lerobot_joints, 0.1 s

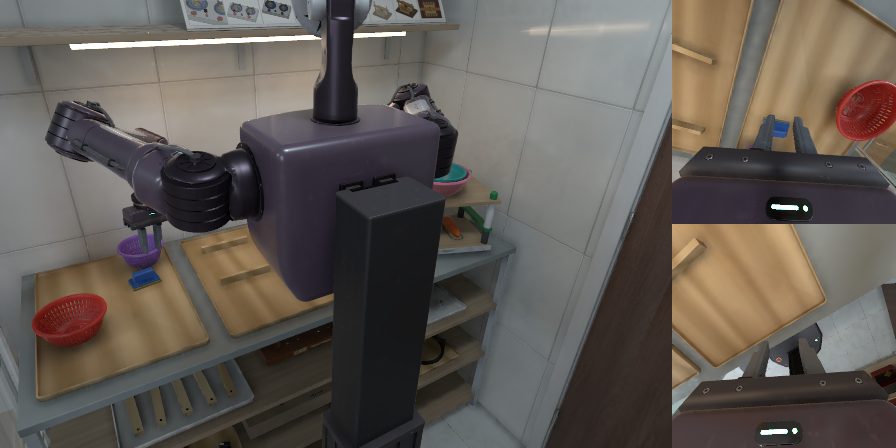R joints 95 36 -115 125 -69 -10 23, 339 -123 162, 0 -1 -100, -45 -89 0, 42. L joints 101 29 -126 71 -67 16 150, 576 260 180, -2 7 -100, -31 95 8, 26. Torso joints 857. Base. Camera -561 362 823, 76 -45 -48, -50 -87 2
{"right_j1.pos": 94.9, "right_j2.pos": 36.2, "right_j3.pos": -115.5, "right_j4.pos": 124.7, "right_j5.pos": -69.2, "right_j6.pos": -9.8, "right_j7.pos": 22.6, "right_grip.pos": 38, "left_j1.pos": 100.7, "left_j2.pos": 29.4, "left_j3.pos": -125.7, "left_j4.pos": 71.5, "left_j5.pos": -67.4, "left_j6.pos": 15.8, "left_j7.pos": 150.3, "left_grip.pos": 24, "t1.pos": 857.1, "forward.pos": 0.0, "left.pos": 0.0, "turn_left.pos": 0.0}

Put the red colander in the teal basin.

{"right_j1.pos": 94.9, "right_j2.pos": 36.2, "right_j3.pos": -115.4, "right_j4.pos": 124.7, "right_j5.pos": -69.3, "right_j6.pos": -9.7, "right_j7.pos": 22.7, "right_grip.pos": 38, "left_j1.pos": 97.2, "left_j2.pos": 32.8, "left_j3.pos": -125.0, "left_j4.pos": 67.9, "left_j5.pos": -68.3, "left_j6.pos": 13.1, "left_j7.pos": 145.3, "left_grip.pos": 24, "t1.pos": 856.5, "forward.pos": 0.0, "left.pos": -0.1, "turn_left.pos": 0.0}
